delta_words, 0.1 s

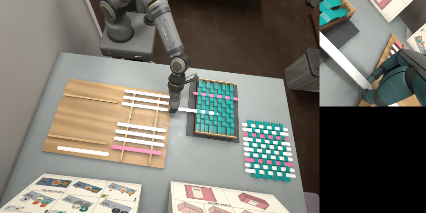R 93 663 224, 0 100 0, -16 0 -99, 5, tips 13 27 104, 13 52 105, 6 37 62. Base. Camera 690, 4 94 33, 100 -5 0

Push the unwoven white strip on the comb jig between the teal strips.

R left 1 up 10 away 1 close 2t500501499i500499499m500500500 B500500500
